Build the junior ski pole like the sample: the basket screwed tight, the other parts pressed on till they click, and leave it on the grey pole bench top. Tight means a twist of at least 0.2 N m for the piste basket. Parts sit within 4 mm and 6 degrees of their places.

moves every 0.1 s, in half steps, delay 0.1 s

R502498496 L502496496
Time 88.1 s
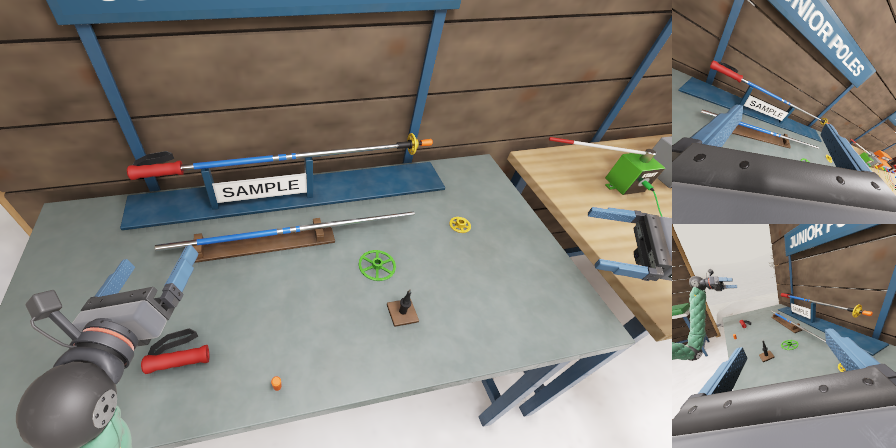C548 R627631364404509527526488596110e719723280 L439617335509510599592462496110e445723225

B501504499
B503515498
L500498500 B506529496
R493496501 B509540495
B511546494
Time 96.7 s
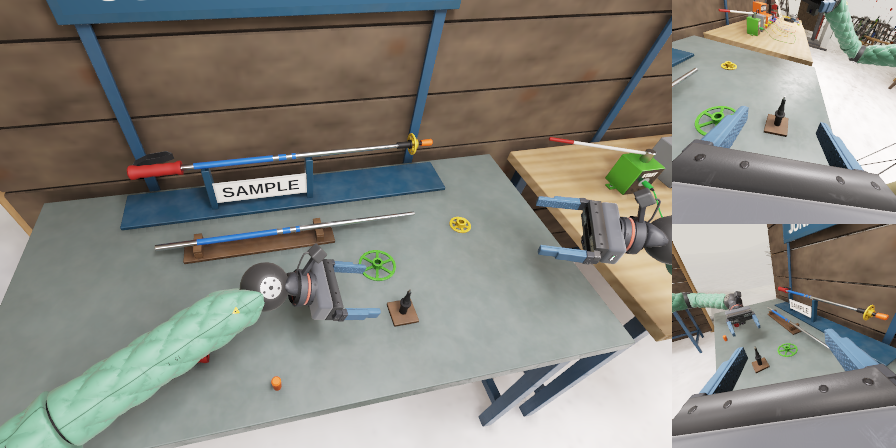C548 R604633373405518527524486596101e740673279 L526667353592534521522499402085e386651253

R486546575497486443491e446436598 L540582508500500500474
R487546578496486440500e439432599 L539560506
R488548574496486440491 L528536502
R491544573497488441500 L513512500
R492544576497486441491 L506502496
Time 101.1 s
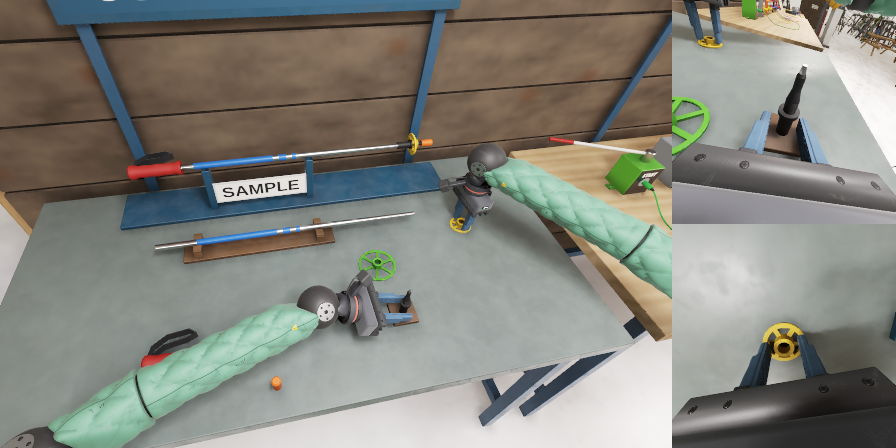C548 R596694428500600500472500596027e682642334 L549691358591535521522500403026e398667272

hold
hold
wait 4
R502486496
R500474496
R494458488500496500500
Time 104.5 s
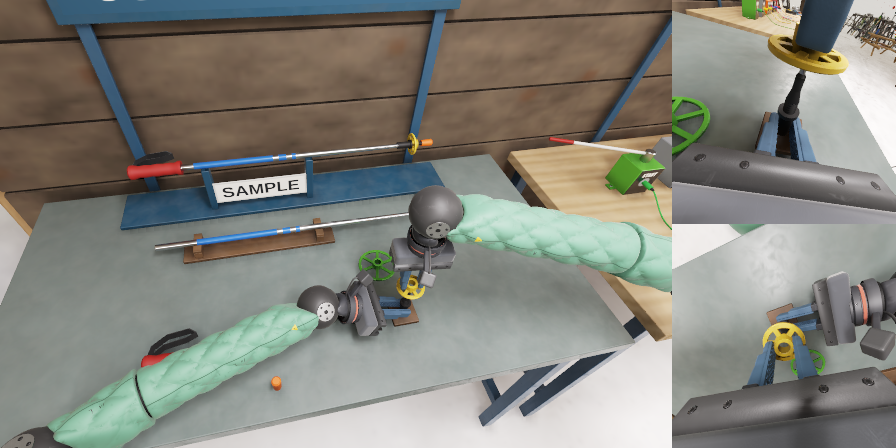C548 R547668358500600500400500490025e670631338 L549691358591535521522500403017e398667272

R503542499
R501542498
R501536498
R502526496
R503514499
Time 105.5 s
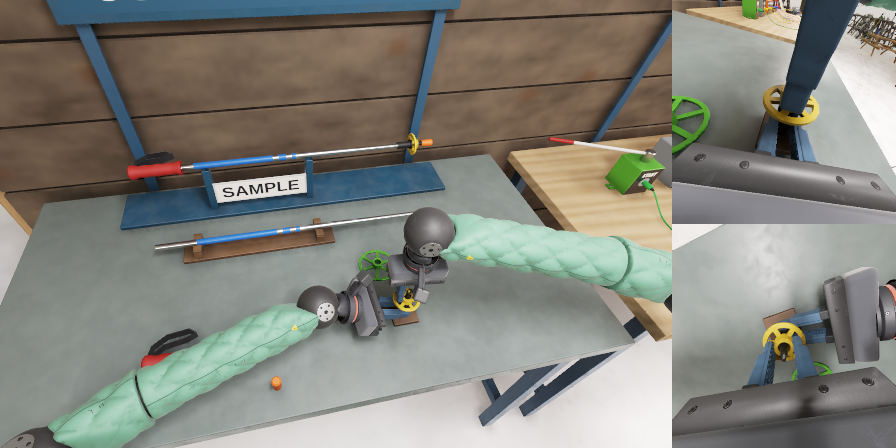C548 R547680358500600499400500490025e671638338 L549691358591535521523500403017e398667272

R503500499500616500500
R503500499500616500500
R503500499500618500500
R503500499500618500500
R503500499500616500500
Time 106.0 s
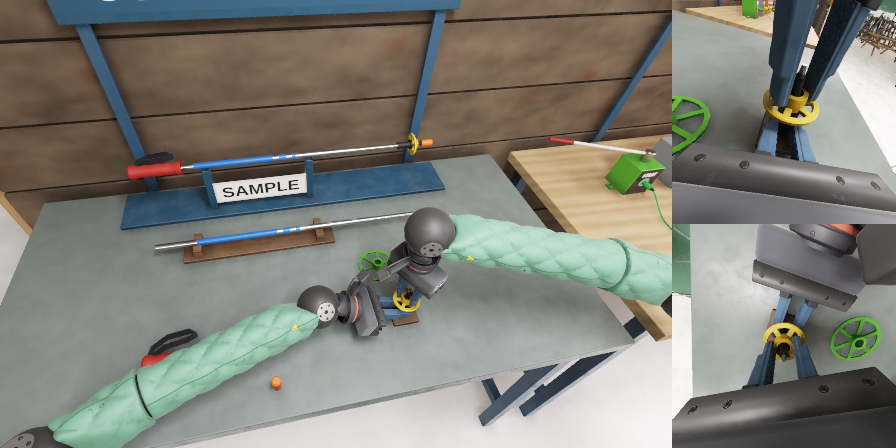C548 R547680358499600499439500579025e671640338 L549691358591535521522500403017e398667272

R503500499500618500500
R503500499500616500500
R503500499501618498500
R503500499500618500500
R503500499500616500500
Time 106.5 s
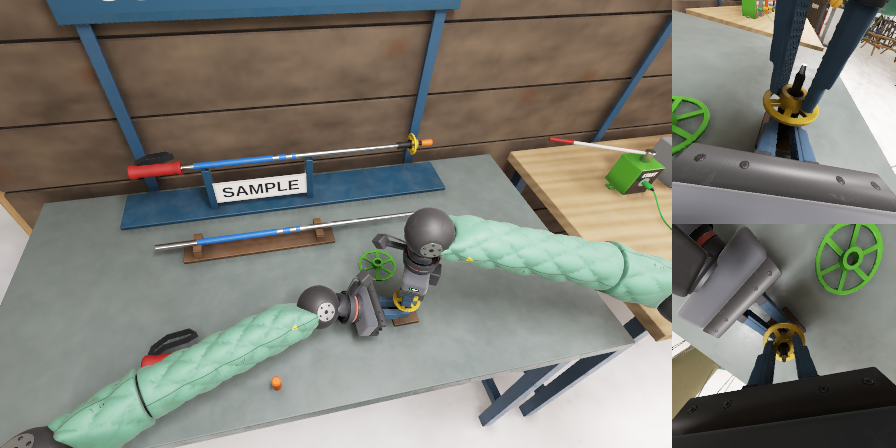C548 R547680358500600500536500593025e670643337 L549691358591535521522500403017e398667272

R503500499500618500500
R503500499500618500500
R501500498500618500500
R501500498500618500500
R501500498500616500500
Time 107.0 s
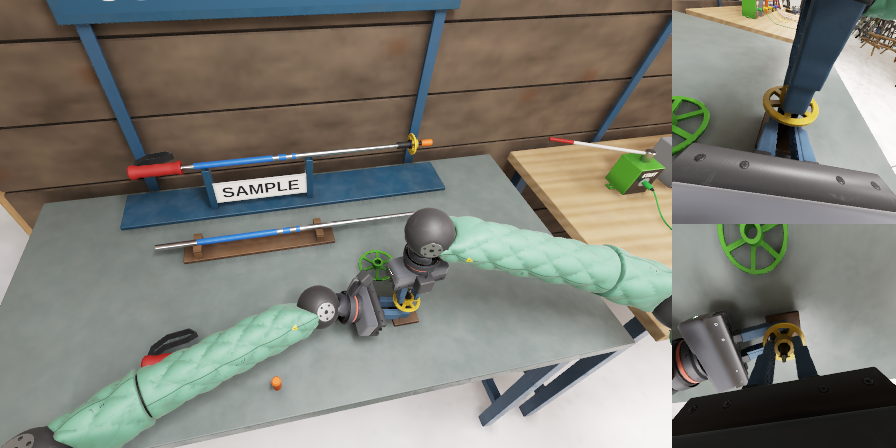C548 R547680358499600500596501528025e670646337 L549691358591535521522500403017e398667272

R501500498500612500500
R501500498500586500500
R501500498500560500500
R501500498500544500500
R501500498500540500500
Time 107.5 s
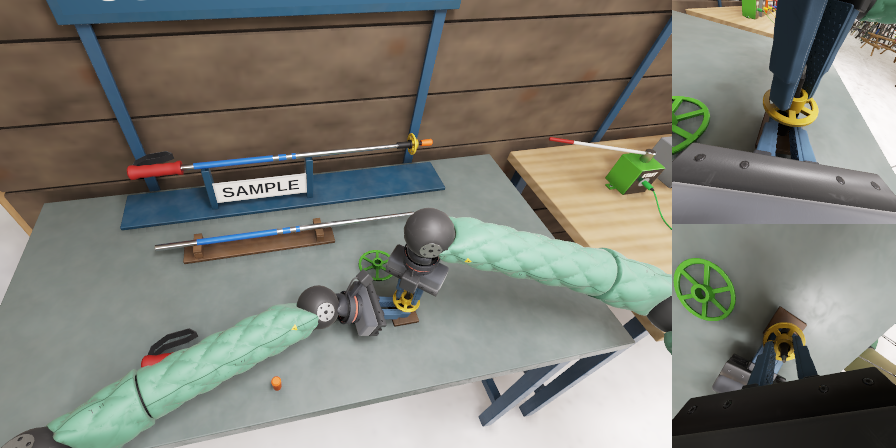C548 R547680358500600500584500446025e669649337 L549691358591535521522500403017e398667272

R501500498500540500500
R501500498500544500500
R501500498500568500500
R501500498500588500500
R501500498500568500500
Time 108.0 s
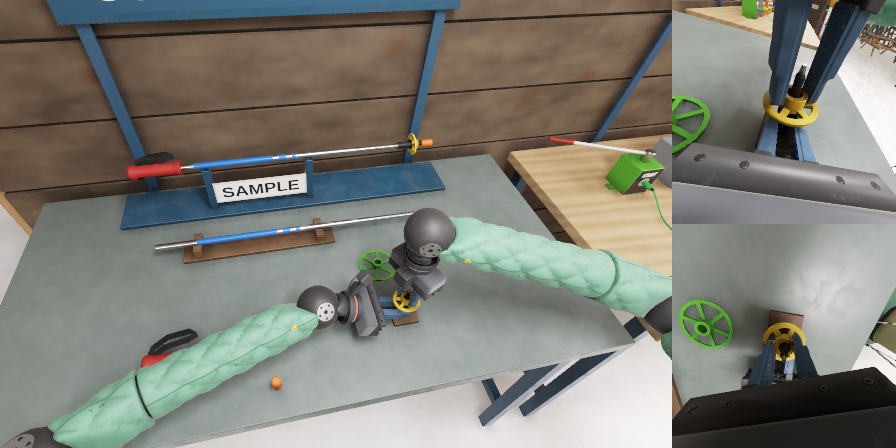C548 R547680358500600500550500413025e669650337 L549691358591535521522499403017e398667272

R501500498502530501500
hold
hold
R501498498
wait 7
R501496498500500500511
hold
hold
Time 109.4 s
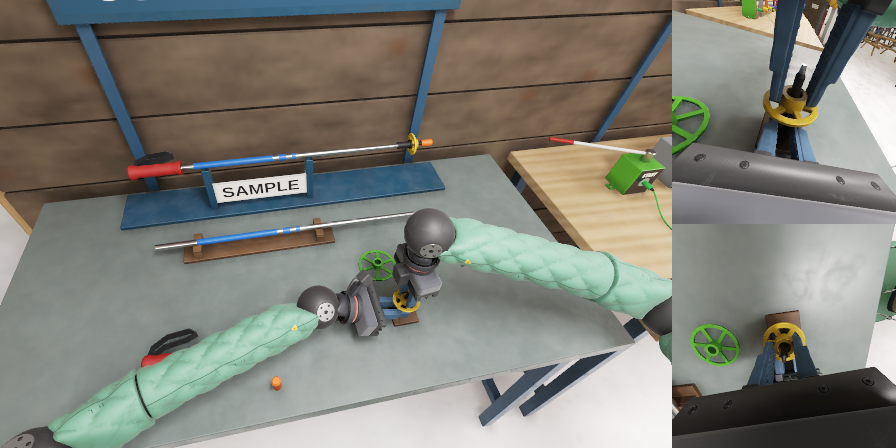C548 R547680358500600500530500405025e668652337 L549691358591535521522500403017e398667272

hold
hold
R502498496500472500500
R501500498500430500500
R501500498500400500500
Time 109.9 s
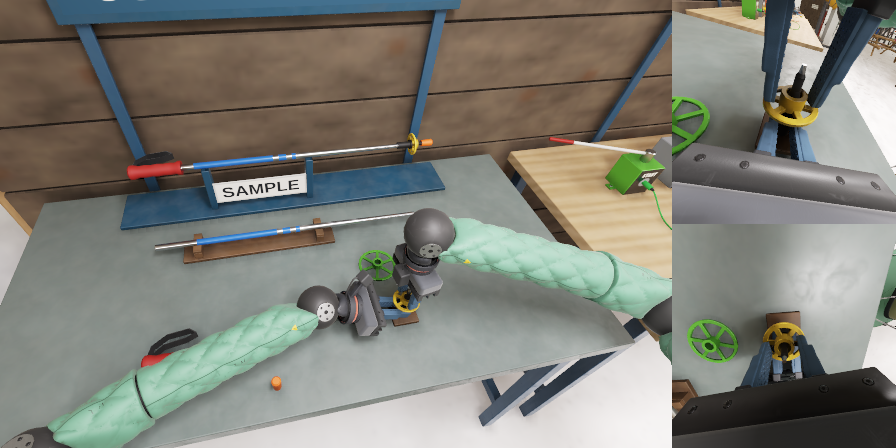C548 R547680358500600500542500409036e668652337 L549691358591535521522500403017e398667272

R501498498501388503500
R503496499501384503500
R503496499500384500500
R501496498500384500500
R501496498502384501500
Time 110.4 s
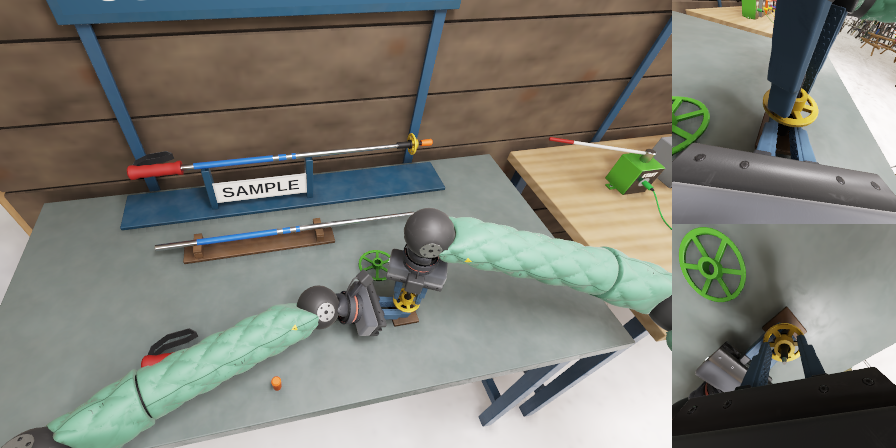C548 R547680358500600499599500485036e669648337 L549691358591535521522500403017e398667272

R504498497502386501500
R504498497500388500500
R501496498500388500500
R501496498500384500500
R501496498502382501500
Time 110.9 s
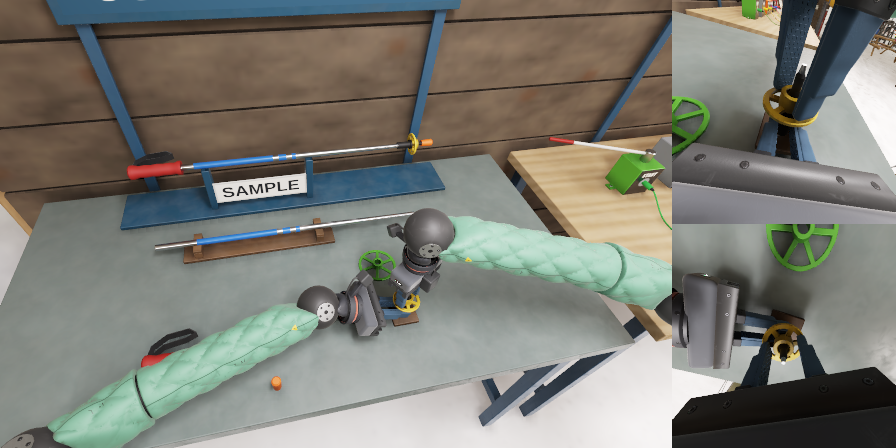C548 R547680358500600500573500568036e670644337 L549691358591535521522500403017e398667272

R504496497501384503500
R504496497499386502500
R503498499500386500500
R501498498500386500500
R501496498502386501500
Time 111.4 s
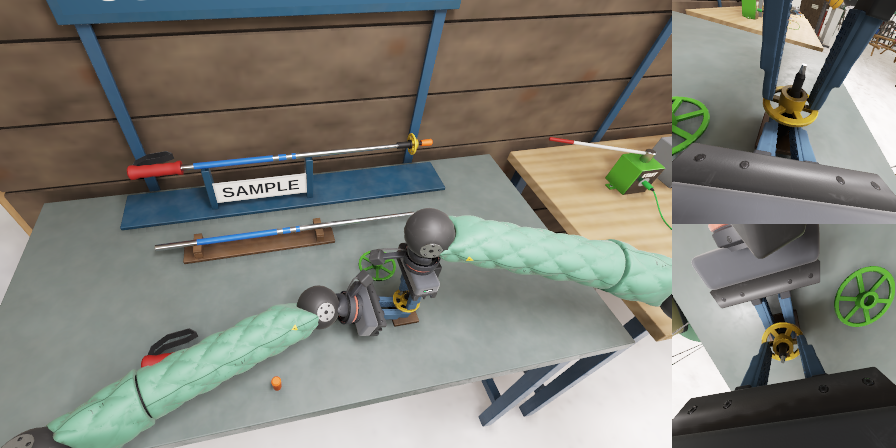C548 R547680358500600500479500598036e671641338 L549691358591535521522500403017e398667272

R501496498502386501500
R502496496500386500500
R502496496500386500500
R501496498500384500500
R503498499500386500500
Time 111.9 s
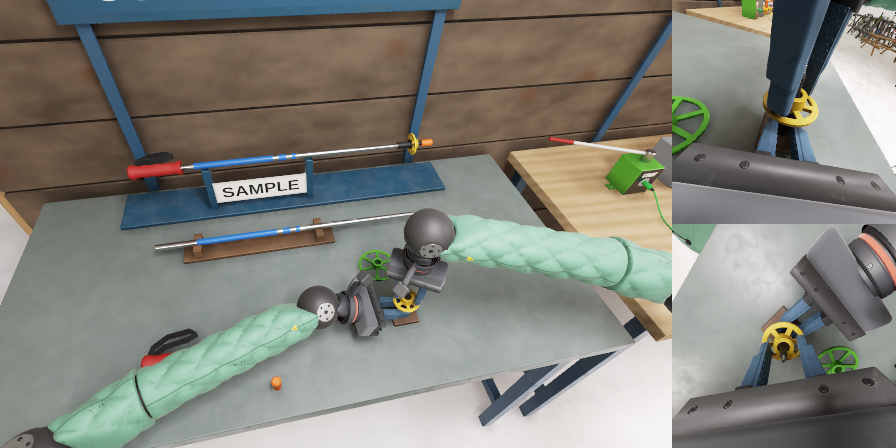C548 R547680358500600500403500524036e671638338 L549691358591535521522500403017e398667272

R501498498500386500500
R501498498500384500500
R501496498502386501500
R504496497502408501500
R504496497500452500500
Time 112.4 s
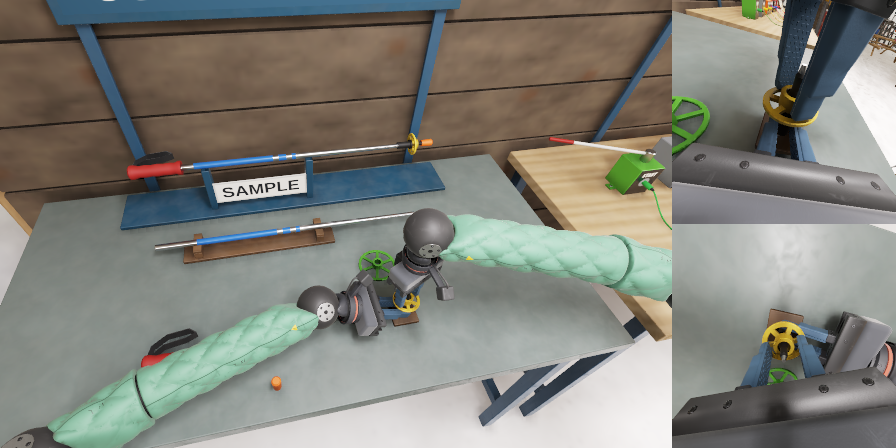C548 R547680358500600500428500431036e671637338 L549691358591535521522500403017e398667272

hold
hold
R501498498500500500464
hold
hold
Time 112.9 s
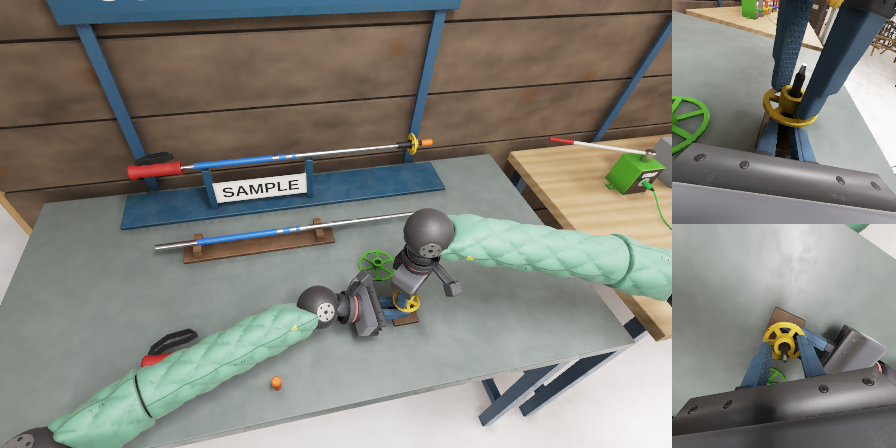C548 R547680358500600500437500423028e671636338 L549691358591535521522500403017e398667272

R503496499
R503496499502526501500
R503496499500570500500
R501496498500604500500
R501498498500616500500
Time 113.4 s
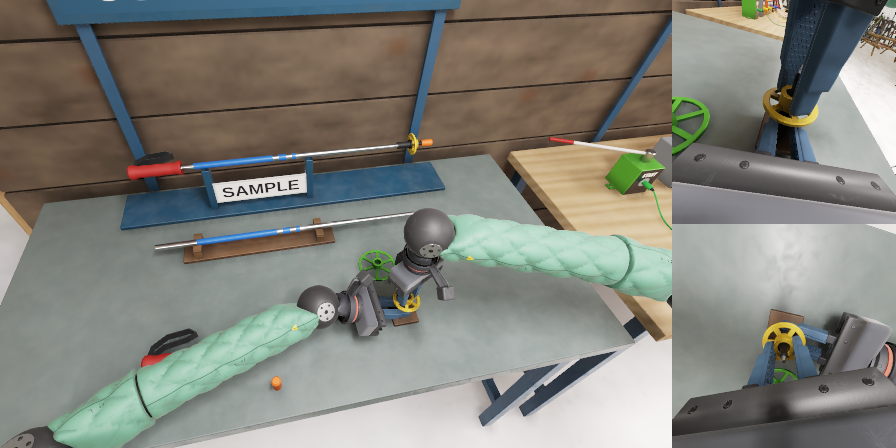C548 R547680358500600500422500438025e671637338 L549691358591535521522500403017e398667272

R501498498500618500500
R503498499500618500500
R503496499500616500500
R501496498500618500500
R501496498500620500500
